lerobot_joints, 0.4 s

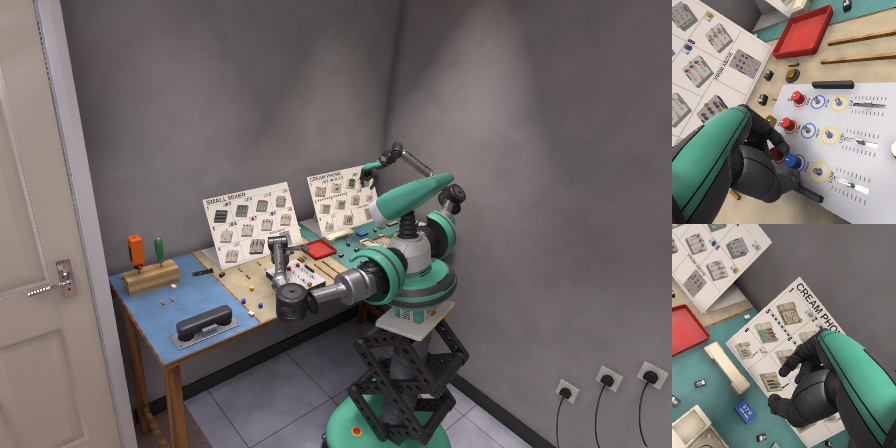R joints 146 78 -97 108 97 -86 22, 472 -331 291, 2 1 -100, 98 18 2, 13, tips 15 28 124, 15 67 126, 7 44 74, -10 40 66, -21 39 59. L joints 91 74 -77 118 96 -58 -12, 483 200 55, 0 0 -100, -60 80 0, 12, tips 16 -28 124, 15 -67 126, 6 -44 72, -10 -42 64, -22 -40 58. Torso joints 190. Base. Camera -560 1319 1065, 52 -72 -45, -78 -62 8
{"right_j1.pos": 145.8, "right_j2.pos": 78.4, "right_j3.pos": -96.7, "right_j4.pos": 107.8, "right_j5.pos": 97.1, "right_j6.pos": -86.4, "right_j7.pos": 21.5, "right_grip.pos": 13, "right_thumb_x.pos": 14.6, "right_thumb_y.pos": 27.7, "right_thumb_z.pos": 124.0, "right_index_x.pos": 14.9, "right_index_y.pos": 67.2, "right_index_z.pos": 125.8, "right_middle_x.pos": 6.5, "right_middle_y.pos": 43.6, "right_middle_z.pos": 74.2, "right_ring_x.pos": -9.6, "right_ring_y.pos": 40.1, "right_ring_z.pos": 65.7, "right_little_x.pos": -21.2, "right_little_y.pos": 39.1, "right_little_z.pos": 59.3, "left_j1.pos": 90.6, "left_j2.pos": 74.1, "left_j3.pos": -77.0, "left_j4.pos": 117.5, "left_j5.pos": 95.7, "left_j6.pos": -57.5, "left_j7.pos": -12.0, "left_grip.pos": 13, "left_thumb_x.pos": 15.8, "left_thumb_y.pos": -28.3, "left_thumb_z.pos": 124.2, "left_index_x.pos": 15.2, "left_index_y.pos": -66.6, "left_index_z.pos": 126.0, "left_middle_x.pos": 6.2, "left_middle_y.pos": -43.9, "left_middle_z.pos": 72.2, "left_ring_x.pos": -10.3, "left_ring_y.pos": -41.5, "left_ring_z.pos": 64.3, "left_little_x.pos": -22.0, "left_little_y.pos": -39.7, "left_little_z.pos": 57.5, "t1.pos": 190.0, "forward.pos": 0.0, "left.pos": 0.0, "turn_left.pos": 0.0}

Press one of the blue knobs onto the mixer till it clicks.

{"right_j1.pos": 145.8, "right_j2.pos": 78.4, "right_j3.pos": -96.7, "right_j4.pos": 107.8, "right_j5.pos": 97.2, "right_j6.pos": -86.4, "right_j7.pos": 21.5, "right_grip.pos": 13, "right_thumb_x.pos": 14.9, "right_thumb_y.pos": 28.2, "right_thumb_z.pos": 124.1, "right_index_x.pos": 14.7, "right_index_y.pos": 66.9, "right_index_z.pos": 125.7, "right_middle_x.pos": 6.4, "right_middle_y.pos": 43.1, "right_middle_z.pos": 74.4, "right_ring_x.pos": -9.6, "right_ring_y.pos": 40.1, "right_ring_z.pos": 65.8, "right_little_x.pos": -20.9, "right_little_y.pos": 39.1, "right_little_z.pos": 59.3, "left_j1.pos": 91.5, "left_j2.pos": 74.1, "left_j3.pos": -76.0, "left_j4.pos": 117.4, "left_j5.pos": 96.6, "left_j6.pos": -59.0, "left_j7.pos": -11.8, "left_grip.pos": 15, "left_thumb_x.pos": 13.8, "left_thumb_y.pos": -25.3, "left_thumb_z.pos": 124.2, "left_index_x.pos": 15.2, "left_index_y.pos": -66.7, "left_index_z.pos": 125.0, "left_middle_x.pos": 6.5, "left_middle_y.pos": -43.9, "left_middle_z.pos": 73.9, "left_ring_x.pos": -10.3, "left_ring_y.pos": -40.4, "left_ring_z.pos": 65.1, "left_little_x.pos": -21.0, "left_little_y.pos": -39.7, "left_little_z.pos": 59.3, "t1.pos": 190.0, "forward.pos": 0.0, "left.pos": -0.2, "turn_left.pos": 0.0}
